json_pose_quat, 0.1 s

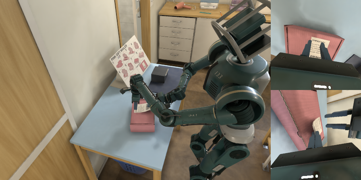R 461 -49 98, 87 12 -49, 48 7 87, 0. L 547 -20 116, 8 2 -100, 14 -99 -1, 30. Base. Camera 317 850 1019, 19 -74 -65, -98 -20 -6
{"right": {"position": [0.461, -0.049, 0.098], "rotation": [0.333, 0.565, 0.651, 0.382], "gripper": 0.000}, "left": {"position": [0.547, -0.020, 0.116], "rotation": [0.008, -0.997, -0.070, -0.042], "gripper": 0.030}, "base": [0.000, 0.000, 0.000]}

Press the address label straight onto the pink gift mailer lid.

{"right": {"position": [0.461, -0.049, 0.094], "rotation": [0.332, 0.565, 0.652, 0.381]}, "left": {"position": [0.549, -0.034, 0.100], "rotation": [0.007, -0.997, -0.069, -0.044]}}
